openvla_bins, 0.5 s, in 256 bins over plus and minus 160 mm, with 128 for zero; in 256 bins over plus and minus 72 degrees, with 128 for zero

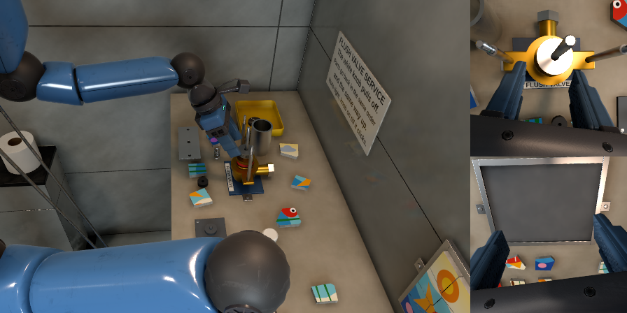R -3 265 482, -6 72 69, -29 -68 68, 94. L -1 -31 911, 44 67 60, -5 69 -72, 49. Base. Camera 722, 6 -72 -69

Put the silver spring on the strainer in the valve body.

128 128 128 128 128 128 255 87 125 168 126 149 149 98 128 128 128
